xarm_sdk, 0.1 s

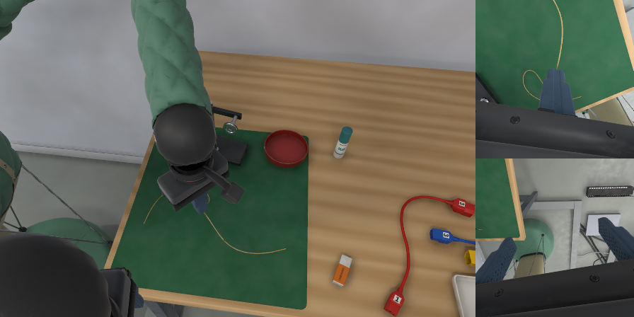R 585 -420 300, 0 0 -100, 0 -100 0, 110. L 646 -147 122, 1 0 -100, -83 -56 -1, 0. Camera 696 -468 702, 4 59 -80, 100 -8 -1
right.set_servo_cartesian([584.7, -420.0, 299.8, -179.9, 0.1, 0.0])
right.set_gripper_position(850)
left.set_servo_cartesian([646.5, -146.6, 122.0, -179.7, -0.3, -56.0])
left.set_gripper_position(0)

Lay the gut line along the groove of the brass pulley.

right.set_servo_cartesian([584.5, -420.0, 299.8, -179.9, 0.1, 0.0])
left.set_servo_cartesian([629.9, -99.5, 155.6, -180.2, -0.3, -45.0])
